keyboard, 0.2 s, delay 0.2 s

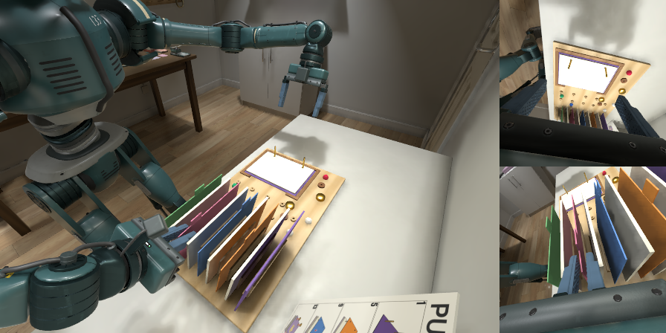R -134 390 273, 39 55 74, 78 24 -59, 12. L 143 330 692, -24 92 -30, 79 1 -61, 110. Base. Camera 522, -2 63 77, 100 2 0

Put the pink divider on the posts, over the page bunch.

R> x12
